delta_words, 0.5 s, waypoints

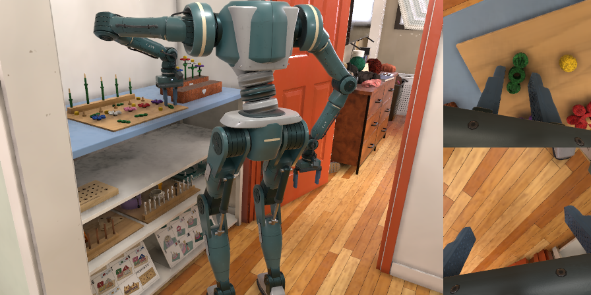R 415 781 1582, 0 100 0, -93 0 -36, 110. L -220 394 1579, 1 100 0, -91 1 -41, 30. Base. Camera 1283, 0 36 93, 100 -1 0

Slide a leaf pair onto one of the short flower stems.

R right 0 L down 7 away 1 tipaway 0 B500500500
